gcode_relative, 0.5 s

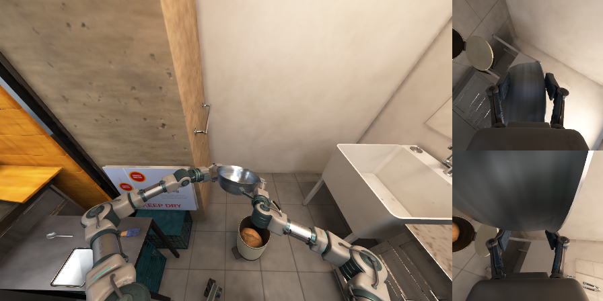R 603 32 938, 88 16 -44, 47 -22 86, 67. L 630 259 928, 74 -54 -40, 53 9 85, 66. Base. Camera 128 32 1591, 69 26 -67, 35 -94 0

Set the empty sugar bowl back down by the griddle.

T1 G91 G1 X45.4 Y28.5 Z92.4 A-1.5 B-13.9 C-1.9 S58.0
T2 G91 G1 X52.5 Y27.6 Z95.9 A-1.2 B-13.8 C-1.9 S57.5
